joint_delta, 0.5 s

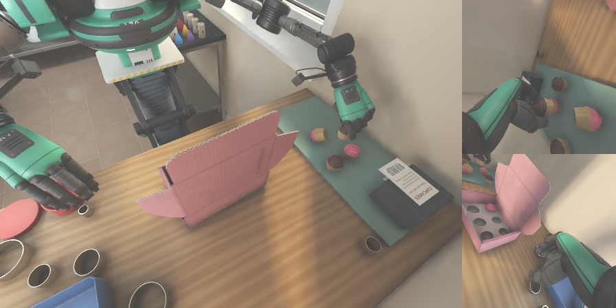R joints 42 60 -26 115 69 -69 6, 508 -222 1050, 11 6 -99, 84 53 13, 40, tips 15 19 124, 21 74 126, 4 74 125, -13 75 122, -28 77 109. L joints 45 56 -33 86 47 -58 -16, 613 422 958, 18 40 -90, -91 41 0, 23, tips 15 -20 124, 15 -72 125, 6 -44 67, -10 -41 61, -22 -40 55. Torso joints 294. Base. Camera 807 -61 1397, -52 28 -81, 48 88 0

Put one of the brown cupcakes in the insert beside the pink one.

R500500500500500500500500t500500500i500499499m500500500r500500500l500500500 L472497488694476433572485t500494499i500506499m500500499r500499499l501500499 B500500500
